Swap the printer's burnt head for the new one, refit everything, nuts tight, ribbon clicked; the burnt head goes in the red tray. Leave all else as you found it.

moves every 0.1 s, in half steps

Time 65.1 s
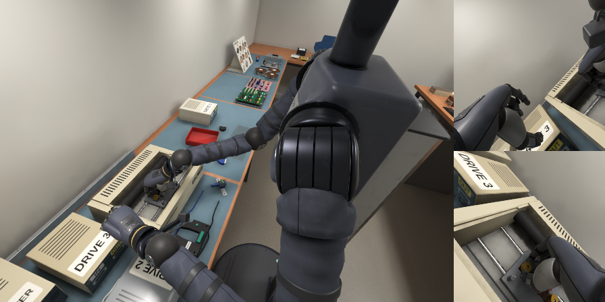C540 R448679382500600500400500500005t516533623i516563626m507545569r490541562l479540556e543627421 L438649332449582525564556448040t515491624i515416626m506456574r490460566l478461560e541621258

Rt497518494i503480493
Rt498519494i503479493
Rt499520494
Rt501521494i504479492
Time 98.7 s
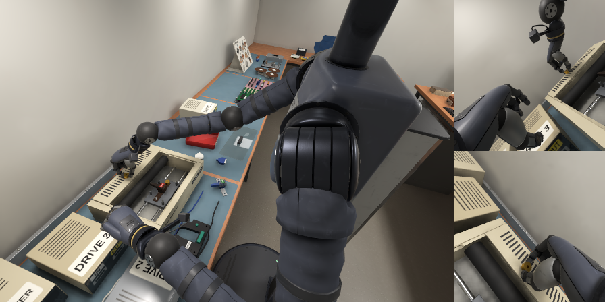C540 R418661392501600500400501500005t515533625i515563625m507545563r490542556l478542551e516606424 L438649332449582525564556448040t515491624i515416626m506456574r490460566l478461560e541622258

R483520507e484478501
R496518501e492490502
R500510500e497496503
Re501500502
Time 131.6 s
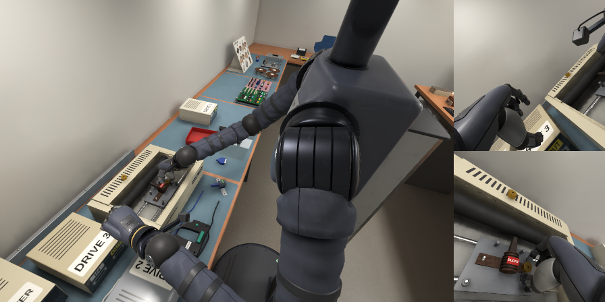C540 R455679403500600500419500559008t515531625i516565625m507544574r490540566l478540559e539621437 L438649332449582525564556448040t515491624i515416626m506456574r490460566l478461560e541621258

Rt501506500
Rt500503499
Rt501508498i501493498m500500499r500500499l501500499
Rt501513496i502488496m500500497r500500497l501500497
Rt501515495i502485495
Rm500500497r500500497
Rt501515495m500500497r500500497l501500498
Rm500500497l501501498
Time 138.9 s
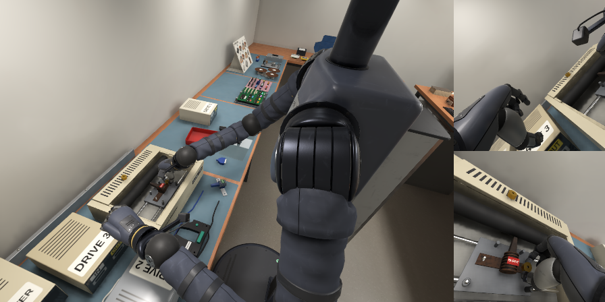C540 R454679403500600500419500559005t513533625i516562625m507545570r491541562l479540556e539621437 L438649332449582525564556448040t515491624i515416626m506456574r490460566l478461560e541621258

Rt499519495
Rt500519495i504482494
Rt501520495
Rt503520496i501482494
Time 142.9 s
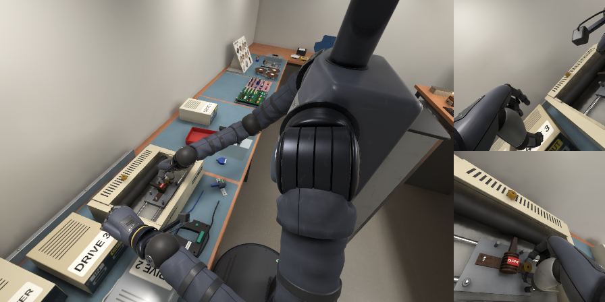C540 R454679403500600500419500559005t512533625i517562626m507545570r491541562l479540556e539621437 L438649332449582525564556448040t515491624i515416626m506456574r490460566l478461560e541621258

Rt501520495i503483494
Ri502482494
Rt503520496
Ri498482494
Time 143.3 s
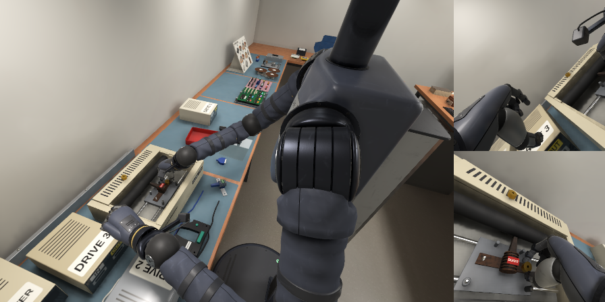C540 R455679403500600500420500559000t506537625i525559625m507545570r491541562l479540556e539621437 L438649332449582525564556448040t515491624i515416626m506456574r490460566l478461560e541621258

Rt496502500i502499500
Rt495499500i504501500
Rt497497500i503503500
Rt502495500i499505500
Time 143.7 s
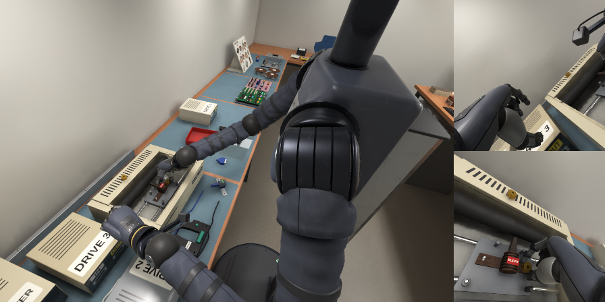C540 R455679403500600500420500559000t500537625i529559625m507545570r491541562l479540556e539621437 L438649332449582525564556448040t515491624i515416626m506456574r490460566l478461560e541621258

Rt508493500i492507500
Rt513493500i487506500
Rt512496499
Rt508503499i494496499
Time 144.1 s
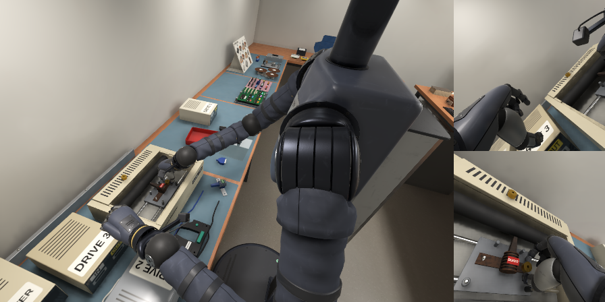C540 R455679403500600500419500559011t512530625i517567626m507545570r491541562l479540556e539621437 L438649332449582525564556448040t515491624i515416626m506456574r490460566l478461560e541621258

Rt504512497i500488497
Rt502518496i502482496
Rt498517495i503483495
Ri502483495
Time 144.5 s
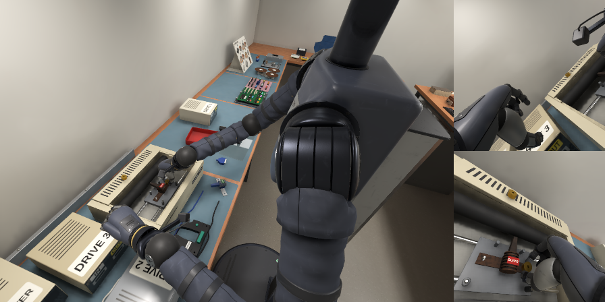C540 R455679403500600500419500559005t514533624i516563626m507545570r491541562l479540556e539621437 L438649332449582525564556448040t515491624i515416626m506456574r490460566l478461560e541621258

Rt498517495i503483494
hold
Rt499519495i504483494
Ri503482494
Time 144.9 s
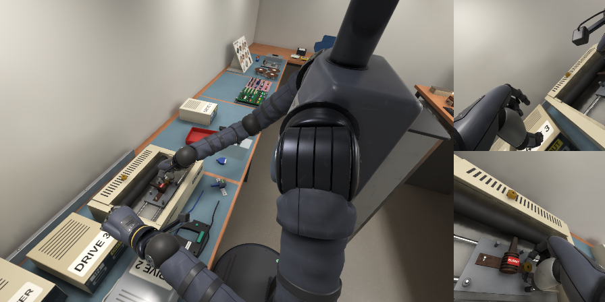C540 R454679403500600500419500559005t511534625i518562625m507545570r491541562l479540556e539621437 L438649332449582525564556448040t515491624i515416626m506456574r490460566l478461560e541621258

Rt501520495
Rt503520496i501482494
Ri500482494
Rt497503500i504497500
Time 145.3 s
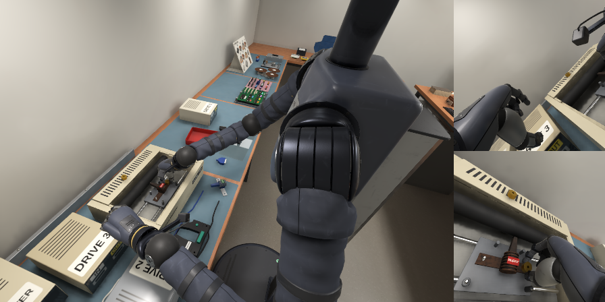C540 R455679403500600500420500559000t506537625i525559626m507545570r491541562l479540556e539621437 L438649332449582525564556448040t515491624i515416626m506456574r490460566l478461560e541621258

Rt495500500i504500500
Rt495499499i504501499
Rt499497499i501503499
Rt506494500i495506500
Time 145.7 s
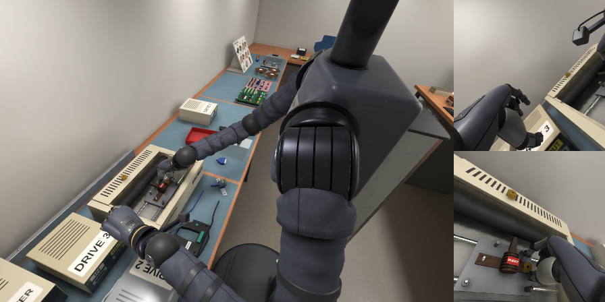C540 R455679403500600500420500559000t501537625i529559625m507545570r491541562l479540556e539621437 L438649332449582525564556448040t515491624i515416626m506456574r490460566l478461560e541621258

Rt512492500i489507500
Rt513494500i487505500
Rt510500499i492500499
Rt505508498i497491498
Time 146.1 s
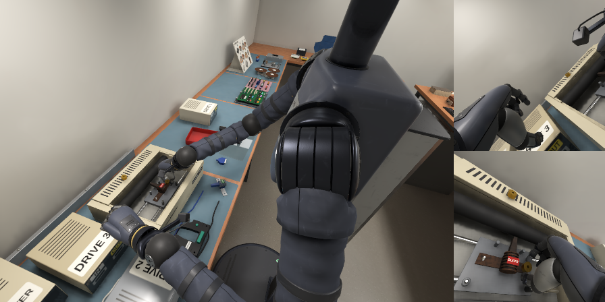C540 R455679403500600500419500559011t514530624i516566625m507545570r491541562l479540556e539621437 L438649332449582525564556448040t515491624i515416626m506456574r490460566l478461560e541621258

Rt502516496i501484496
Rt501518496i502483496
Rt498516496i503483496
Rt498517495i503483495
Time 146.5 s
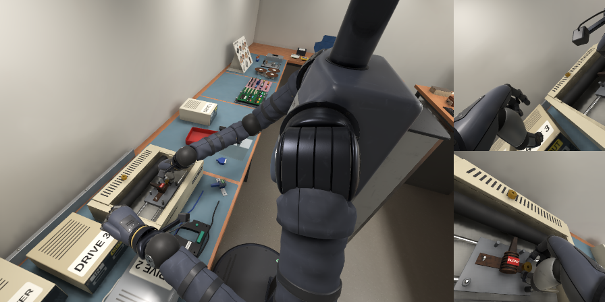C540 R455679403500600500419500559005t515533624i515562625m507545570r491541562l479540556e539621437 L438649332449582525564556448040t515491624i515416626m506456574r490460566l478461560e541621258

Ri504483494
Rt499518495
Rt499519495i504483494
Rt500520495i502483494
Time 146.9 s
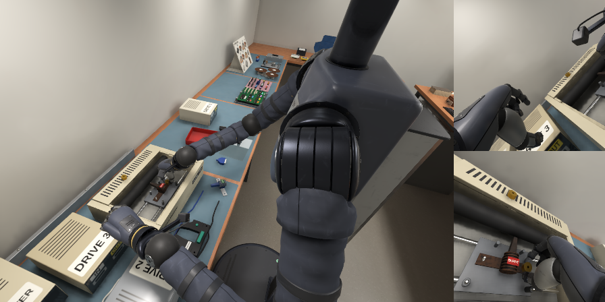C540 R454679403500600500419500559004t511534625i520561625m507545570r491541562l479540556e539621437 L438649332449582525564556448040t515491624i515416626m506456574r490460566l478461560e541621258

Rt501520495i501482494
Rt503520496i500482494
hold
Rt496502500i504499500
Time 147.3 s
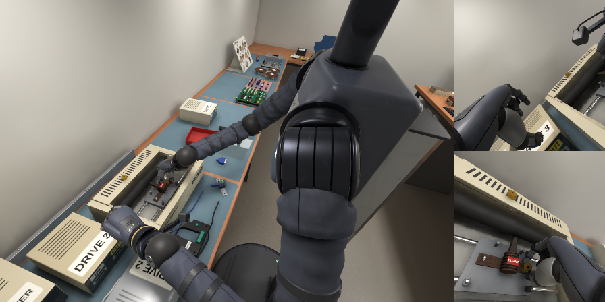C540 R455679403500600500420500559000t504538625i525558625m507545570r491541562l479540556e539621437 L438649332449582525564556448040t515491624i515416626m506456574r490460566l478461560e541621258

Rt495498500i504502500
Rt497497500i502503500
Rt503494500i498505500
Rt510493500i491507500
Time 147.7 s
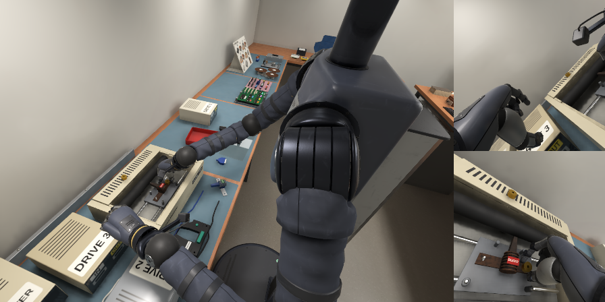C540 R455679403500600500419500559003t501535625i528561625m507545570r491541562l479540556e539621437 L438649332449582525564556448040t515491624i515416626m506456574r490460566l478461560e541621258

Rt514493500i487506500
Rt512497499i490502499
Rt506505499i495495499
Rt503514497i501486497
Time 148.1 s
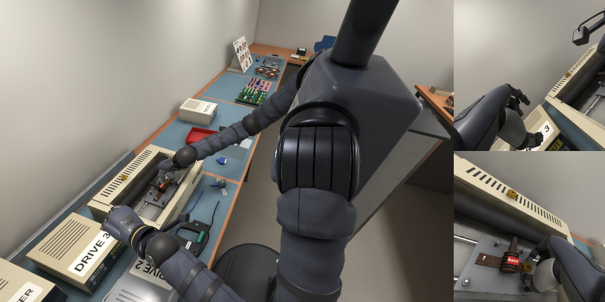C540 R455679403500600500419500559009t515531624i515565625m507545570r491541562l479540556e539621437 L438649332449582525564556448040t515491624i515416626m506456574r490460566l478461560e541621258

Rt501518496i502482496
Rt498517495i503483495
hold
Rt498517494i503483494
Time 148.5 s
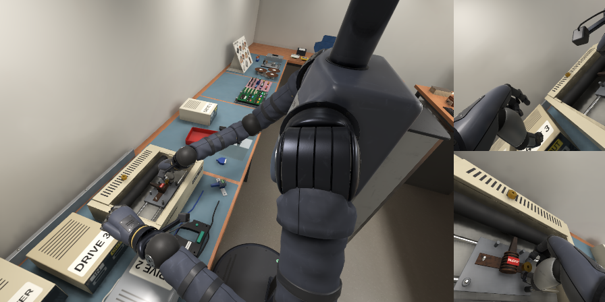C540 R455679403500600500419500559005t514533625i516562625m507545570r491541562l479540556e539621437 L438649332449582525564556448040t515491624i515416626m506456574r490460566l478461560e541621258

Rt498518495i503483494
Rt499519495i504483494
Rt500520495i504482494
Rt501520495
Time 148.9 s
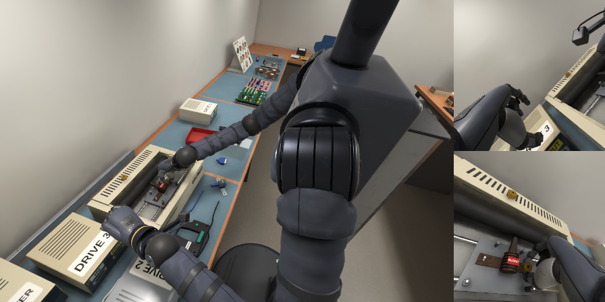C540 R455679403500600500420500559003t509535625i521561625m507545570r491541562l479540556e539621437 L438649332449582525564556448040t515491624i515416626m506456574r490460566l478461560e541621258

Rt503520496i500482494
Ri498482494
Rt497502500i503498500
Rt495499500i504501500
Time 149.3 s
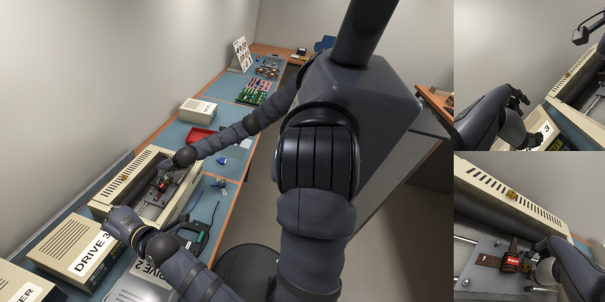C540 R455679403500600500420500559000t504538625i526559626m507545570r491541562l479540556e539621437 L438649332449582525564556448040t515491624i515416626m506456574r490460566l478461560e541621258

Rt496498500
Rt501496499i500504499
Rt507493500i493507500
Rt513493500i488507500
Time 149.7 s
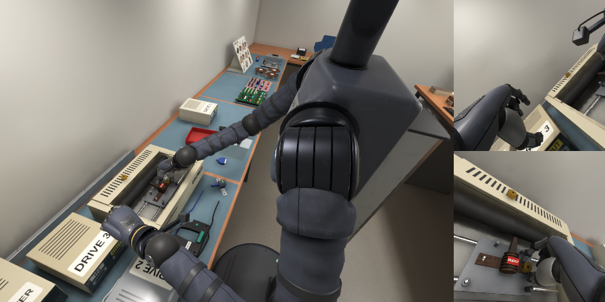C540 R455679403500600500419500559004t503534625i526563625m507545570r491541562l479540556e539621437 L438649332449582525564556448040t515491624i515416626m506456574r490460566l478461560e541621258

Rt513494500i488505500
Rt509501499i494498499
Rt504511497i499489498
Rt502518496i502482496
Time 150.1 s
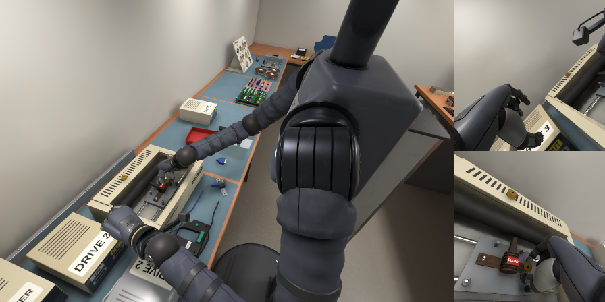C540 R455679403500600500419500559008t516532624i516564625m507545570r491541562l479540556e539621437 L438649332449582525564556448040t515491624i515416626m506456574r490460566l478461560e541621258

Rt497517496i502483496
hold
Rt498516495i503484495
Rt499517494i503483494
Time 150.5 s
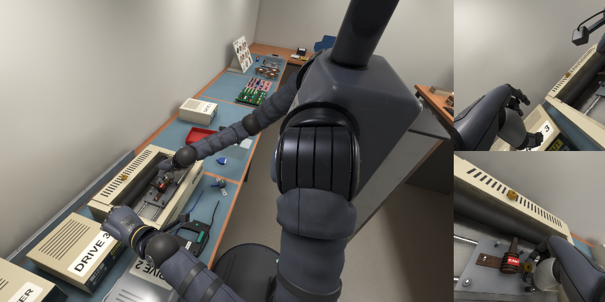C540 R454679403500600500419500559005t513533625i516562626m507545570r491541562l479540556e539621437 L438649332449582525564556448040t515491624i515416626m506456574r490460566l478461560e541621258

Ri503483494
Rt499518495i503483494
Rt499519495
Ri503483494
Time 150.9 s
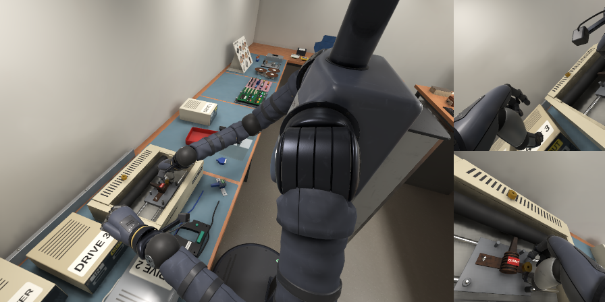C540 R454679403500600500419500559005t511534625i518562626m507545570r491541562l479540556e539621437 L438649332449582525564556448040t515491624i515416626m506456574r490460566l478461560e541621258

Rt502519495i502482494
Rt498502500i503498500
Rt497499500i502501500
Rt498497500i502504500
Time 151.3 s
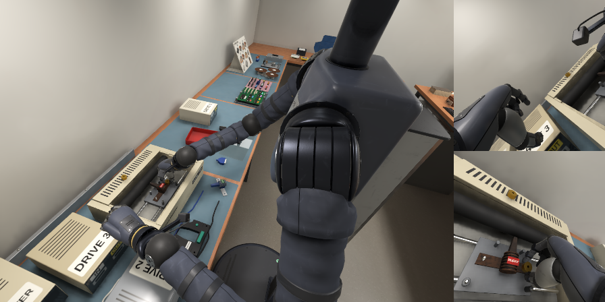C540 R455679403500600500420500559003t506535625i524561626m507545570r491541562l479540556e539621437 L438649332449582525564556448040t515491624i515416626m506456574r490460566l478461560e541621258

Rt500497499i501504499
Rt504496500i497504500
Rt508496500i492504500
Rt510497500i490503500
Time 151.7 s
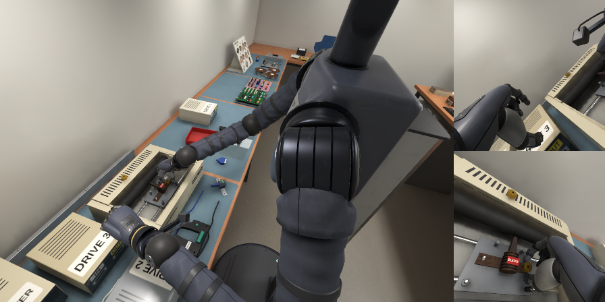C540 R455679403500600500419500559010t508531625i522566626m507545570r491541562l479540556e539621437 L438649332449582525564556448040t515491624i515416626m506456574r490460566l478461560e541621258

Rt508500500i494499500
Rt504507498i498492498
Rt502515497i502484497
Rt501518495i502482495
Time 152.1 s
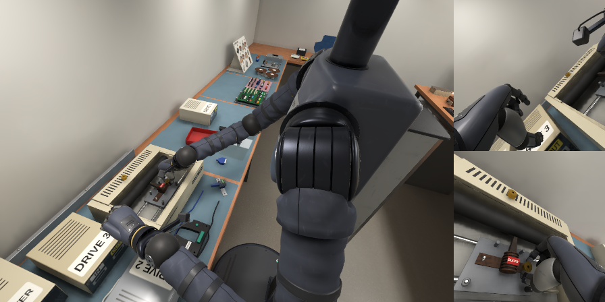C540 R455679403500600500419500559006t516533624i516563625m507545570r491541562l479540556e539621437 L438649332449582525564556448040t515491624i515416626m506456574r490460566l478461560e541621258

Rt497516496
hold
Rt498516495
Ri503484495
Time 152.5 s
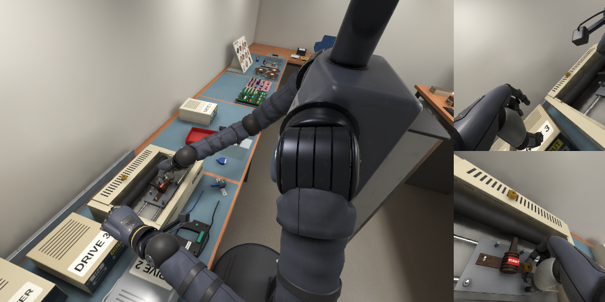C540 R454679403500600500419500559005t512533624i515562625m507545570r491541562l479540556e539621437 L438649332449582525564556448040t515491624i515416626m506456574r490460566l478461560e541621258

hold
Rt501517495i504483494
Rt501517495
hold
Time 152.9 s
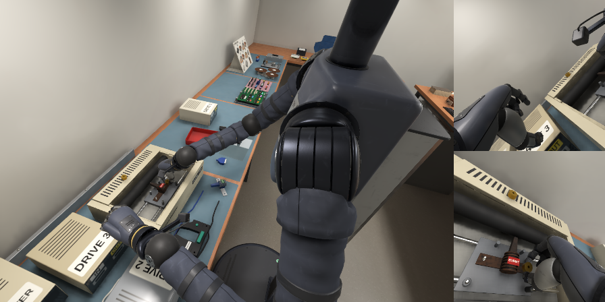C540 R454679403500600500419500559004t510534624i518562625m507545570r491541562l479540556e539621437 L438649332449582525564556448040t515491624i515416626m506456574r490460566l478461560e541621258

hold
Rt506512497i500489496
Rt504503499i500498499
Rt501495500i500505500
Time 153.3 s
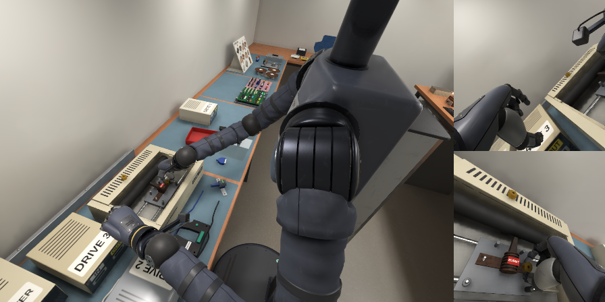C540 R454679403500600500419500559005t511533625i519562625m507545570r491541562l479540556e539621437 L438649332449582525564556448040t515491624i515416626m506456574r490460566l478461560e541621258

hold
Rt501496500i499504500
Rt503498500i498502500
Ri497501500
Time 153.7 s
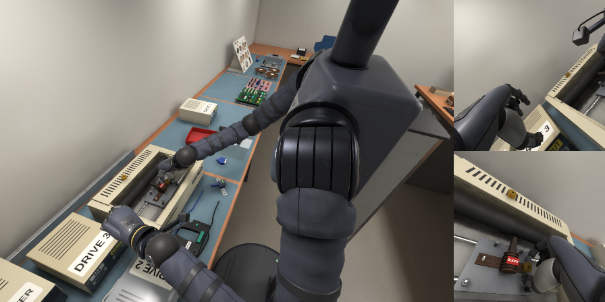C540 R455679403500600500420500559012t512529624i518567625m507545570r491541562l479540556e539621437 L438649332449582525564556448040t515491624i515416626m506456574r490460566l478461560e541621258

Rt499500500i501500500
Rt500499500i499499500m500499502r500500501
Rt502499500i498499500m499499504r500500502l500500502
Rm499499504
Rt502505500i499496500r499500503l500500503
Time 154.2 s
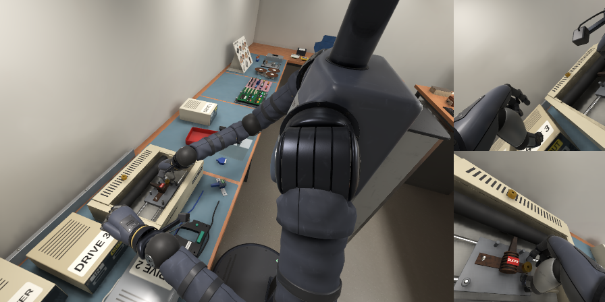C540 R455679403500600500419500559012t514528624i516566625m506544572r491541564l479539557e539621437 L438649332449582525564556448040t515491624i515416626m506456574r490460566l478461560e541621258

hold
Ri500495500
Rt500501500i500498500
Rt500506498i501493498m500500499r500500499l500500499
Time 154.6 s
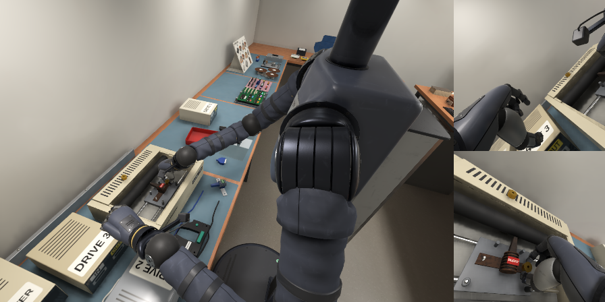C540 R455679403500600500419500559008t515531625i515564626m506543574r490541566l479539560e539621437 L438649332449582525564556448040t515491624i515416626m506456574r490460566l478461560e541621258

Rt501511496i502488496m500500497r500500497l500500497
Rt501514495i502486495l501500497
R500496500m500500497r500500497
R500494500t501514496m500500497r500500497l501501498
